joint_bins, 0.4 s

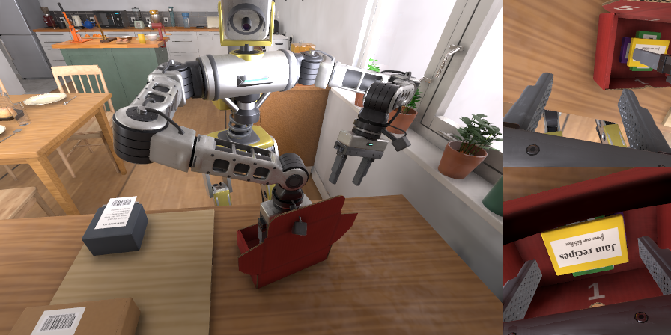R joints 89 23 -107 95 -93 72 -106, 434 -64 77, 1 0 -100, -1 -100 0, 98. L joints 79 48 -74 116 87 -82 58, 417 121 194, 11 -28 -95, -16 -95 26, 67. Torso joints 407. Base. Camera 738 -285 564, -74 32 -59, 39 92 1

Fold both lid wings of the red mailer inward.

149 185 142 171 139 133 111 165 137 95 129 92 127 125 70 171 128 128 128 128
